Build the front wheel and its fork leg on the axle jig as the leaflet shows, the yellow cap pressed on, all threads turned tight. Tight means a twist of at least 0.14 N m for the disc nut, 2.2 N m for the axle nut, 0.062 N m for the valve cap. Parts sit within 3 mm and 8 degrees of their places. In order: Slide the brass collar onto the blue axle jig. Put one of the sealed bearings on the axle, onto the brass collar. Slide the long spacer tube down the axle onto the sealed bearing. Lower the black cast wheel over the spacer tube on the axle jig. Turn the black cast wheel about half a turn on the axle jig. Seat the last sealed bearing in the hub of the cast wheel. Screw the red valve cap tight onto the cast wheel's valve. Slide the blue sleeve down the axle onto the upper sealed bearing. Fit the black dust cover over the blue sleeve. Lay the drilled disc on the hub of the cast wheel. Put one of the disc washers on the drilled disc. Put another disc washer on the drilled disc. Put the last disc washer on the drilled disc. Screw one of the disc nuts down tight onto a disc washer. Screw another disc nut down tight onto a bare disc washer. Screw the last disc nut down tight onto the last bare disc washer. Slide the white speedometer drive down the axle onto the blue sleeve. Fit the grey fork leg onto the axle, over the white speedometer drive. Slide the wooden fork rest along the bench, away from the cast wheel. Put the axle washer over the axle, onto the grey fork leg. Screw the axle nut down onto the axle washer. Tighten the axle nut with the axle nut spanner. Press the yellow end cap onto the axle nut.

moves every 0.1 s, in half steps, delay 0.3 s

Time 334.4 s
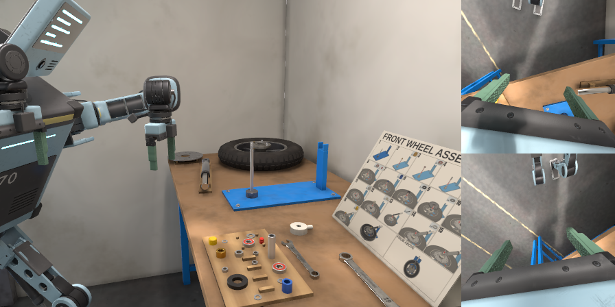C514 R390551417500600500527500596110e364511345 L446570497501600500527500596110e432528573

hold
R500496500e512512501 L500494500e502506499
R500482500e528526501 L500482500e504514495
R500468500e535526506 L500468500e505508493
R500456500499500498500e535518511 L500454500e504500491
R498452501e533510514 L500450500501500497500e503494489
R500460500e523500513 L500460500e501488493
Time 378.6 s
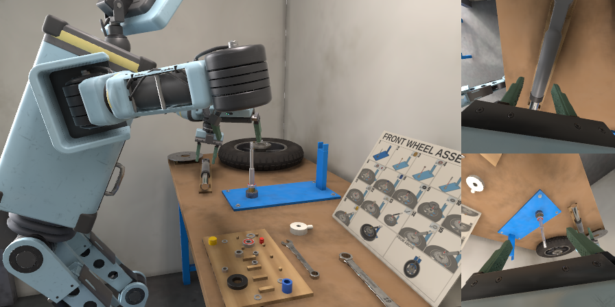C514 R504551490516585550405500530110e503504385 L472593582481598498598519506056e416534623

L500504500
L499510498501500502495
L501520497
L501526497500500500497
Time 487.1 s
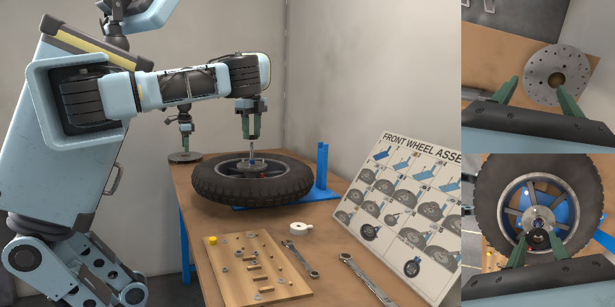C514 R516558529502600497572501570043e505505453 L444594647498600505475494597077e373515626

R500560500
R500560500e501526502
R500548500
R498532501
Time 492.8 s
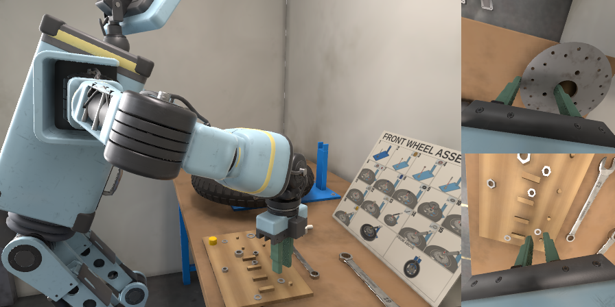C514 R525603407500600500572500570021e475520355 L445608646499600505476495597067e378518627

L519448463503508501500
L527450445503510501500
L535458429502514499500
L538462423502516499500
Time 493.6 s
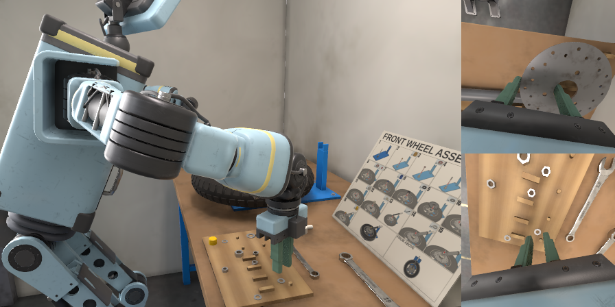C514 R525603407500600500572500570021e475520355 L454593628500600505488495599067e378517627

L537464421502516499500
L537462421502516499500e560500502
L539462420502516499500
L539462420502516499500
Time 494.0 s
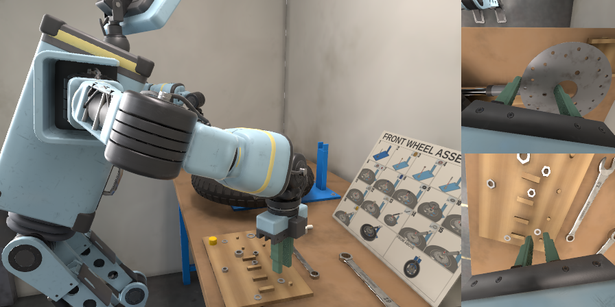C514 R525603407500600500572500570021e475520355 L462586610500600504500496600067e387519628

L537464421502516499500
L537464421502516499500
L539464420502516499500
L538464418502516499500
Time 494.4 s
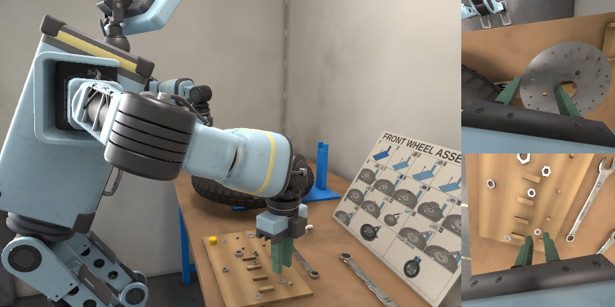C514 R525603407500600500572500570021e475521355 L470578592500600505512495599067e400519628

L538462418500516500500
L537462421502516499500e583486469
L537464421502514499500e584482462
L539464420502514499500e583484456
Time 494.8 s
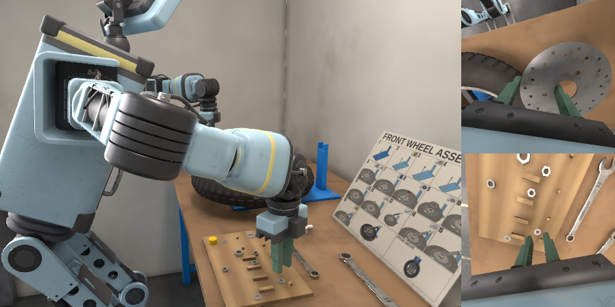C514 R525603407500600500572500570021e475521355 L479571574501600504524496597067e418519625

L539462420502516499500e582484450
L539462420502516499500e576482448
L536466419502516499500e572482444
L537466421501516497500e566478440
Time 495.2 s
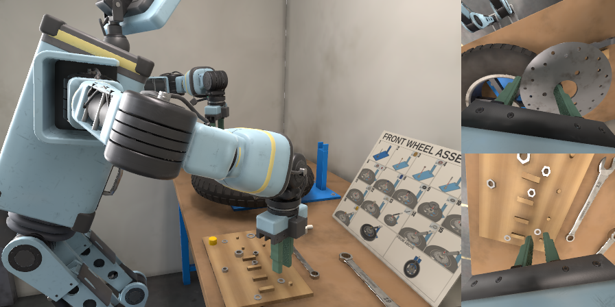C514 R525602407500600500572500570021e475520355 L487563557501600504535496594067e437517617

L538472418501516497500
L540482418502516499500
L540488418504516498500
L538494418503516496500
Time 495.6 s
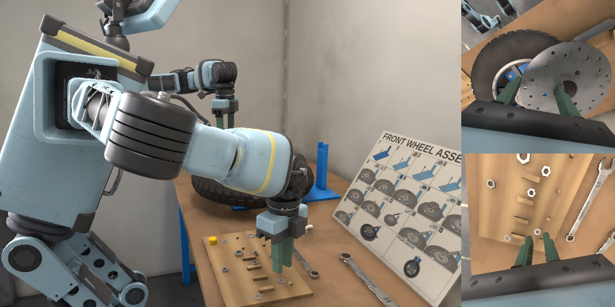C514 R525603407500600500572500570021e475520355 L496557539502600503546496588067e453513605

L533504430501512497500
L525514446501510497500
L514528470e514508472
L504538491e504512491
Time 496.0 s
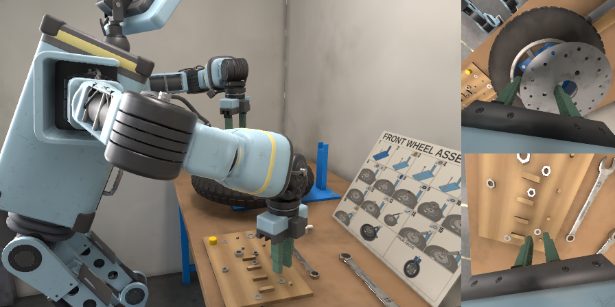C514 R525603407500600500572500570021e475521355 L504556521502600504557496582067e465512589

L500542500502500499500e500520500
L501542502e500522500
L501542502e500520500
L501536502e500516500
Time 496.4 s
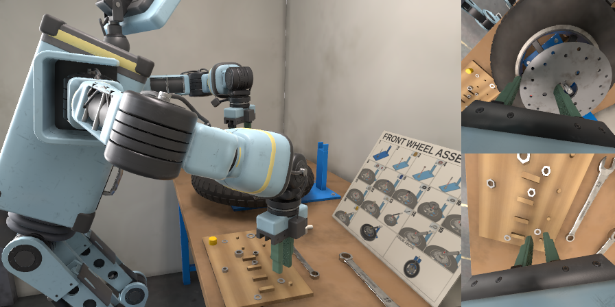C514 R525603407500600500572500570021e475520355 L507563515503600503560496580067e469514582

L498526501e498512501
L498514501e501506497
L500504500e501500497
Le501498497
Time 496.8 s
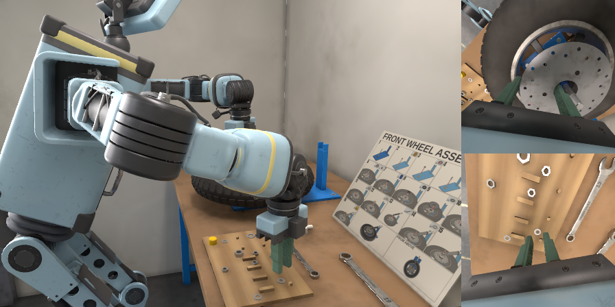C514 R525603407500600500572500570021e475521355 L507573515502600503560496580067e469520582

L500494500503500496500
hold
L498496501504500498500
L500496500
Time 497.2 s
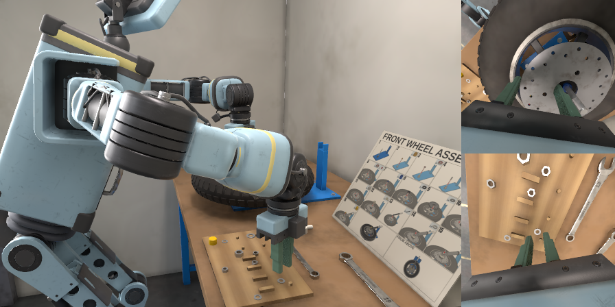C514 R525603407500600500572500570021e475520355 L507574515503600503560496580067e469521582

hold
hold
hold
L502500504504500498500
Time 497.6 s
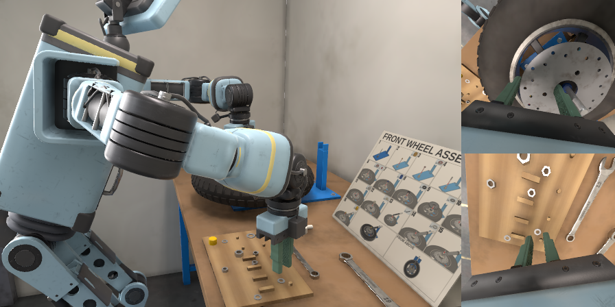C514 R525603407500600500572500570021e475520355 L507574515503600504560495580067e469521582

L506504508
L507506510504500495500
L506506508504498495500
hold
hold
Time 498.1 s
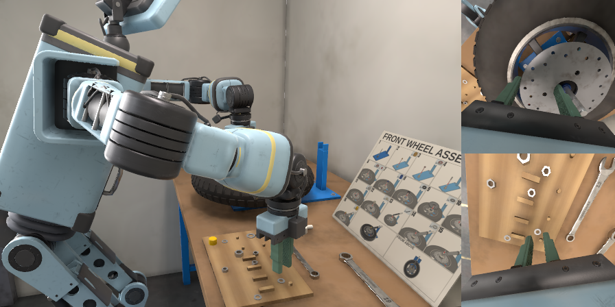C514 R525603407500600500572500570021e475520355 L508576516503600505560494580067e469521582

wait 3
L500498500
L500500500
L500502500
L501500502502502499500
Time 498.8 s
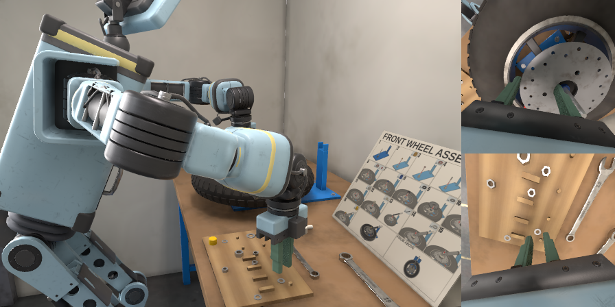C514 R525603407500600500572500570021e475520355 L508577517504600505559493580067e469522582

hold
L500498500
hold
hold
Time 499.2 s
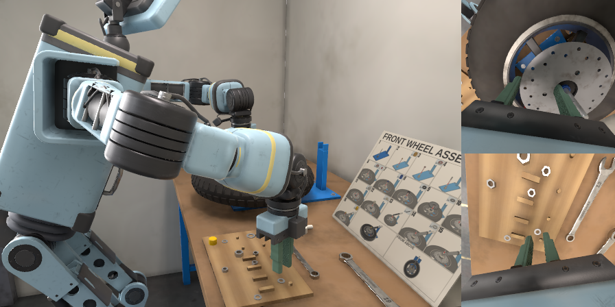C514 R525603407500600500572500570021e475520355 L508578517504600505560493580067e469522582

hold
L498498501
hold
hold
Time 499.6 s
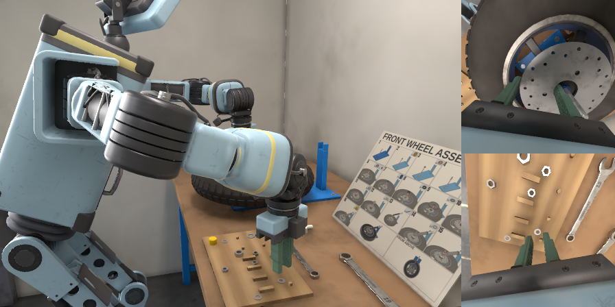C514 R525603407500600500572500570021e475520355 L508578517504600505560493580067e469522582

hold
hold
hold
hold
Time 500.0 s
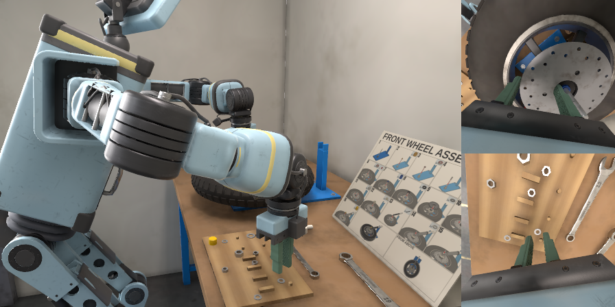C514 R525603407500600500572500570021e475520355 L508578517504600505560493580067e469522582

L499500503500500500510
L499500503500500500504
L502502504
hold
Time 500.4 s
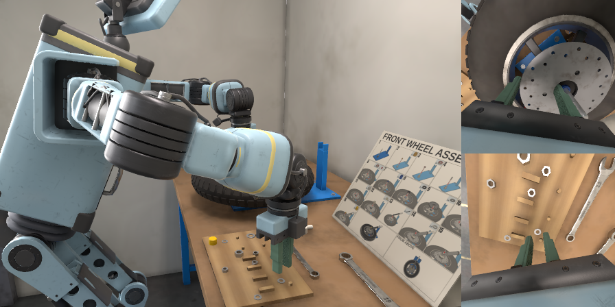C514 R525603407500600500572500570021e475520355 L508578517504600505560493580067e469522582

R500500500
hold
hold
hold
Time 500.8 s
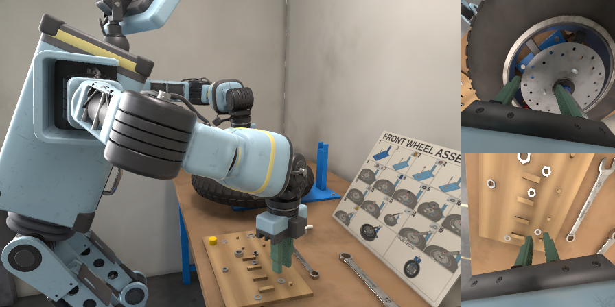C514 R525603407500600500572500570021e475520355 L508578517504600505560493580071e469522582

R500506500 L498496496
R500516500 L494488494
R500524500 L486478496497502499500
R497526499 L482472505496506497496
R497524499 L474476532495512496500
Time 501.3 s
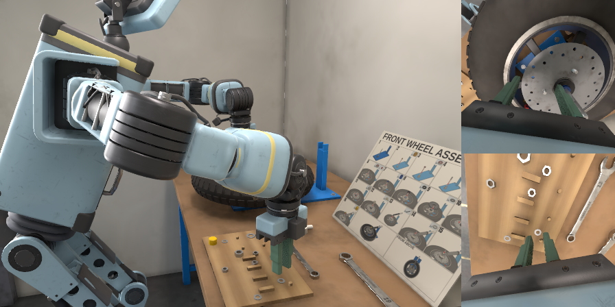C514 R525604407500600500572500570021e475521355 L508577516504600505560493580071e469522582

R500518500 L467486556493518495497e457492573
R501512502 L460496574490524494500e441498586
R500506500500500500496 L456502583490526494496e424504595
R500502500 L453506582490526494500
